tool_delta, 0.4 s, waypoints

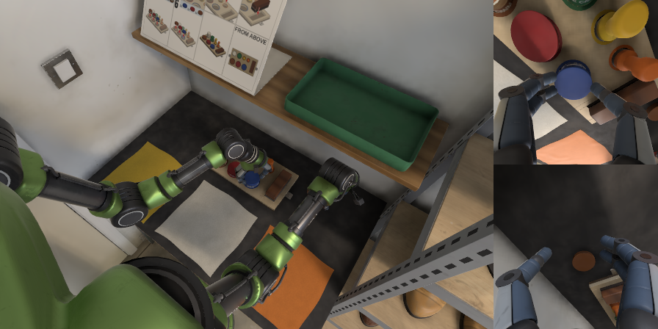R 312 920 437, 0 100 0, -85 0 -53, 73, tips 0 -46 145, 12 45 146, -12 44 146. L 35 939 527, 1 100 1, 98 -1 18, 49, tips 0 31 145, 12 -36 147, -12 -35 146. Base. Camera 991, 1 85 52, 100 -1 0

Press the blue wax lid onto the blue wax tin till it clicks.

R500500500500500500501t500500500i500500500m500500500 L500500505500500500485t500486497i500513498m500513498 B500500500
